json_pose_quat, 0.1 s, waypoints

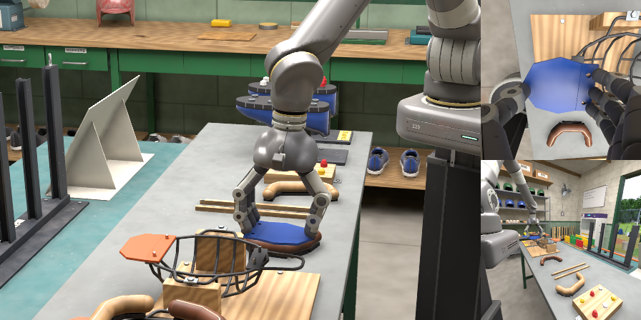R 620 -42 176, 8 -3 -100, 45 -89 6, 89, tips 0 -59 176, 30 54 178, 0 53 178, -30 53 178. Base. Camera 1663 796 746, -71 -63 -32, -67 75 0
{"arm": {"position": [0.620, -0.042, 0.176], "rotation": [0.023, 0.972, 0.231, 0.036], "gripper": 0.089, "thumb": [0.000, -0.059, 0.176], "index": [0.030, 0.054, 0.178], "middle": [0.000, 0.053, 0.178], "ring": [-0.030, 0.053, 0.178]}, "base": [0.000, 0.000, 0.000]}

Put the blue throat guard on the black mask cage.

{"arm": {"position": [0.622, -0.039, 0.153], "rotation": [0.010, 0.966, 0.259, 0.004], "gripper": 0.075, "thumb": [0.000, -0.043, 0.175], "index": [0.030, 0.045, 0.178], "middle": [0.000, 0.045, 0.178], "ring": [-0.030, 0.045, 0.178]}, "base": [0.001, 0.000, 0.000]}
